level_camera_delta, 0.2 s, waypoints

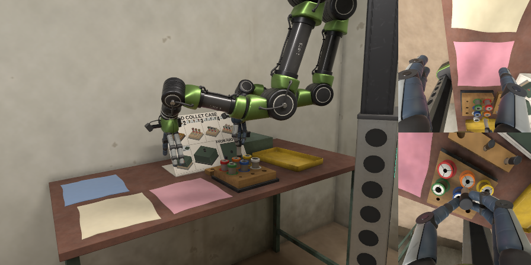R 163 308 1258, -1 100 0, 49 0 87, 14, tips 0 -16 144, 12 16 146, -12 16 146. L -110 281 980, 0 100 0, -40 0 92, 126, tips 0 75 145, 12 -74 147, -12 -74 147. Base. Camera 474, -1 20 98, 100 4 0

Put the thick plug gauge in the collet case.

R548500474500497499486t500510496i500491497m500492497 L500500500500500500500 B500500500
